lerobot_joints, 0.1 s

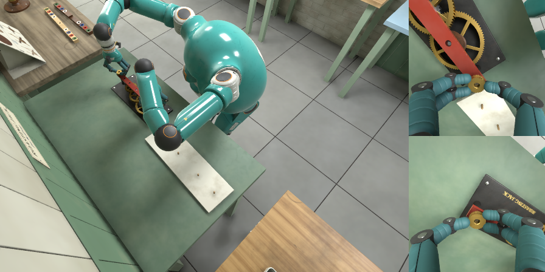R joints 112 73 -68 113 -78 93 101, 470 -187 87, 0 0 -100, -82 57 0, 20, tips 0 -20 129, 12 17 130, -12 17 130. L joints 111 58 -60 129 -78 97 -99, 365 88 87, 1 -1 -100, -96 29 -1, 20, tips 0 20 129, 12 -17 131, -12 -17 131. Torso joints 379. Base. Camera 412 799 956, -19 -47 -86, -92 39 0
{"right_j1.pos": 112.0, "right_j2.pos": 72.8, "right_j3.pos": -68.4, "right_j4.pos": 113.0, "right_j5.pos": -78.4, "right_j6.pos": 93.3, "right_j7.pos": 101.2, "right_grip.pos": 16, "right_thumb_x.pos": 0.0, "right_thumb_y.pos": -19.7, "right_thumb_z.pos": 129.4, "right_index_x.pos": 11.5, "right_index_y.pos": 16.8, "right_index_z.pos": 130.4, "right_middle_x.pos": -11.5, "right_middle_y.pos": 17.3, "right_middle_z.pos": 130.2, "left_j1.pos": 111.4, "left_j2.pos": 58.2, "left_j3.pos": -60.2, "left_j4.pos": 129.1, "left_j5.pos": -77.6, "left_j6.pos": 97.0, "left_j7.pos": -99.3, "left_grip.pos": 15, "left_thumb_x.pos": 0.0, "left_thumb_y.pos": 19.8, "left_thumb_z.pos": 129.3, "left_index_x.pos": 11.5, "left_index_y.pos": -16.8, "left_index_z.pos": 130.9, "left_middle_x.pos": -11.5, "left_middle_y.pos": -16.9, "left_middle_z.pos": 130.7, "t1.pos": 378.9, "forward.pos": 0.0, "left.pos": 0.0, "turn_left.pos": 0.0}

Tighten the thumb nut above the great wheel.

{"right_j1.pos": 112.5, "right_j2.pos": 72.9, "right_j3.pos": -69.4, "right_j4.pos": 113.0, "right_j5.pos": -78.0, "right_j6.pos": 92.7, "right_j7.pos": 128.6, "right_grip.pos": 4, "right_thumb_x.pos": 0.0, "right_thumb_y.pos": -14.3, "right_thumb_z.pos": 126.7, "right_index_x.pos": 11.5, "right_index_y.pos": 13.2, "right_index_z.pos": 129.0, "right_middle_x.pos": -11.5, "right_middle_y.pos": 12.9, "right_middle_z.pos": 128.4, "left_j1.pos": 109.4, "left_j2.pos": 57.3, "left_j3.pos": -58.2, "left_j4.pos": 129.0, "left_j5.pos": -78.4, "left_j6.pos": 98.9, "left_j7.pos": -126.0, "left_grip.pos": 4, "left_thumb_x.pos": 0.0, "left_thumb_y.pos": 13.6, "left_thumb_z.pos": 126.8, "left_index_x.pos": 11.5, "left_index_y.pos": -11.3, "left_index_z.pos": 128.4, "left_middle_x.pos": -11.5, "left_middle_y.pos": -11.6, "left_middle_z.pos": 128.4, "t1.pos": 379.4, "forward.pos": 0.0, "left.pos": 0.0, "turn_left.pos": 0.0}
